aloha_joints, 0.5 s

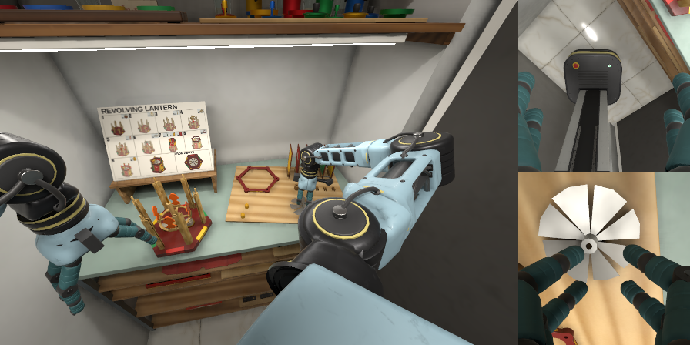R joints 78 117 -108 95 -87 62 51, 200 -631 879, -1 0 -100, -26 97 0, 32, tips 18 -24 131, 19 24 131, -19 24 131, -19 -24 131. L joints 99 2 -82 84 -81 99 -7, 404 -80 1114, 0 0 -100, 0 -100 0, 112, tips 19 66 131, 19 -66 131, -19 -66 131, -19 66 131. Torso joints 745. Base. Head -60 39. Camera 95 -77 1456, 39 -67 -63, -86 -50 0
[1.735, 0.032, -1.429, 1.465, -1.420, 1.732, -0.114, 1.00, 0.019, 0.066, 0.131, 0.019, -0.066, 0.131, -0.019, -0.066, 0.131, -0.019, 0.066, 0.131, 1.364, 2.047, -1.882, 1.653, -1.518, 1.076, 0.887, 0.28, 0.018, -0.024, 0.131, 0.019, 0.024, 0.131, -0.019, 0.024, 0.131, -0.019, -0.024, 0.131, 0.745, 0.000, 0.000, 0.000, -1.044, 0.684]

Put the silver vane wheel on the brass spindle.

[1.735, 0.033, -1.430, 1.464, -1.420, 1.732, -0.115, 1.00, 0.019, 0.066, 0.131, 0.019, -0.066, 0.131, -0.019, -0.066, 0.131, -0.019, 0.066, 0.131, 1.367, 2.064, -1.937, 1.569, -1.464, 1.021, 0.820, 0.29, 0.018, -0.024, 0.131, 0.019, 0.025, 0.131, -0.019, 0.024, 0.131, -0.019, -0.024, 0.131, 0.745, 0.000, 0.000, 0.000, -1.041, 0.685]
